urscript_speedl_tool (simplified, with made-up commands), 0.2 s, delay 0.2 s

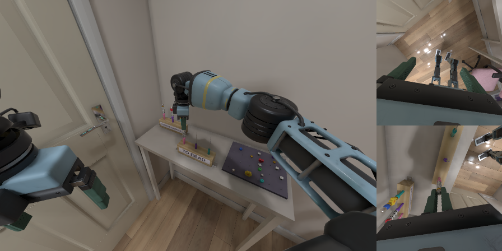R -21 361 483, 0 100 0, -1 0 -100, 11. L -211 241 85, 0 100 0, 97 0 26, 110. Base. Camera 1339, 0 60 80, 100 0 0

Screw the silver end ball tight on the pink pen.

right: speedl(in_tool([0.000, 0.000, 0.000, 0.00, 0.00, 0.00]), a=5)
right: rq_move(199)
left: speedl(in_tool([0.000, 0.000, 0.000, 0.00, 0.00, 0.00]), a=5)
left: rq_move(0)
set_base([0.000, 0.000, 0.00])
